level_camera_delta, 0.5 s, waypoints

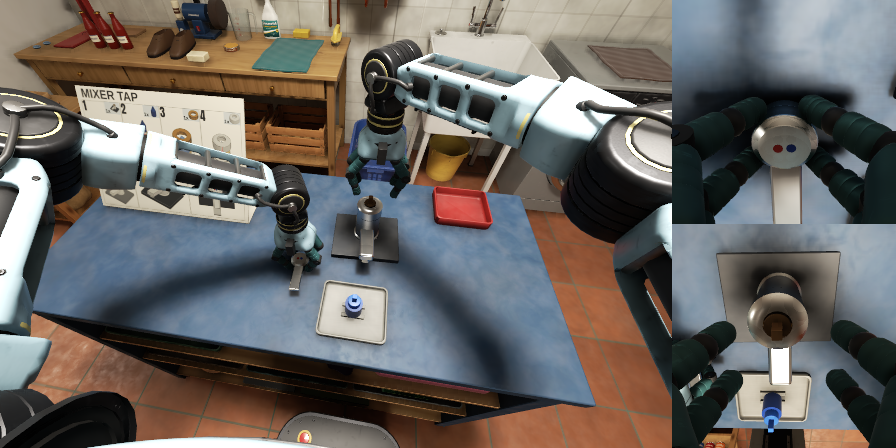R 82 392 420, 0 100 -1, 99 -1 -12, 58, tips 19 -37 131, 19 37 131, -19 37 131, -19 -37 131. L -83 555 341, 0 100 0, 99 0 -11, 19, tips 21 16 129, 19 -18 130, -19 -20 131, -19 21 131. Base. Head 9 51. Camera 1432, 0 78 63, 100 0 0

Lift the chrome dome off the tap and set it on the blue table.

R494515502501500500501t500499500i500499500m500499500r500501500 L501501500501500500523t498512502i500490501m500491500r500508500 B500500500
